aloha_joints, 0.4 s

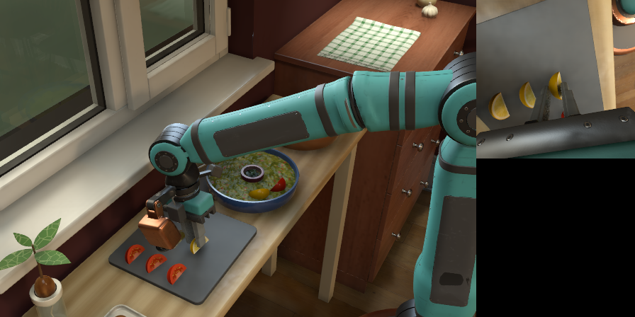R joints -28 0 116 4 74 -71, 517 253 37, -17 -2 -98, -98 -13 17, 20. Camera -127 819 885, 54 -59 -60, -73 -68 0
[-0.481, -0.007, 2.023, 0.063, 1.288, -1.241, 0.18]

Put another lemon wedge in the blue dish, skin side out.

[-0.417, -0.029, 1.949, 0.017, 1.383, -1.457, 0.17]
